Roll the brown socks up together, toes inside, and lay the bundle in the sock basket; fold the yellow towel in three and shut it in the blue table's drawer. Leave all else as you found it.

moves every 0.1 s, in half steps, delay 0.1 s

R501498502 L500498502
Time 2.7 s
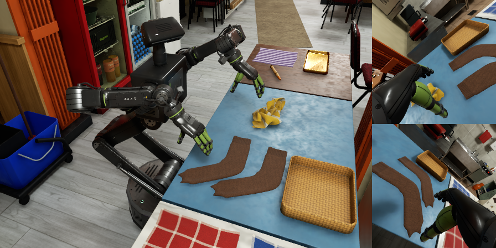C536 R505677464500600500593500463096t515488623i521606624m504606625r487607622l472604602e407633475 L561661528500600500408500538096t515512623i521394624m504394625r487393622l472396602e558627612

B500498500
B500491499
B501482497
R497500495 L499500496 B502473496
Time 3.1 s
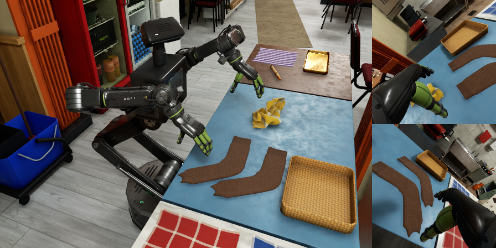C536 R505677463499600500593501463096t515488623i521606624m504606625r487607622l472604602e406633474 L560660528500600500408500538096t515512623i521394624m504394625r487393622l472396602e557627610

B502465495
B502457494
B502451492
B502447492
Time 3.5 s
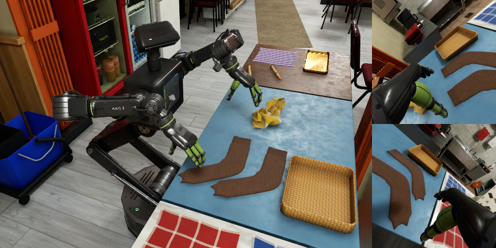C536 R498677448500600500592501462096t515488623i521606624m504606625r487607622l472604602e400633461 L555661512500600500408500540096t515512623i521394624m504394625r487393622l472396602e553627595

B503444491
B503441491
B503440491
B502441492
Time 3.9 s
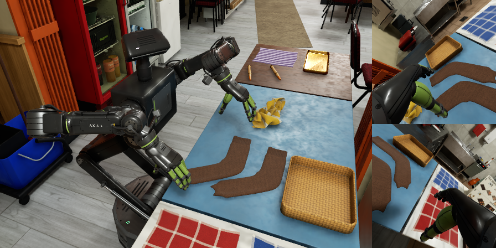C536 R486677424500600500591500459096t515488623i521606624m504606625r487607622l472604602e388633439 L544661486500600500409500542096t515512623i521394624m504394625r487393622l472396602e545627569

B502443492
B503446492
B503450492
B502456493
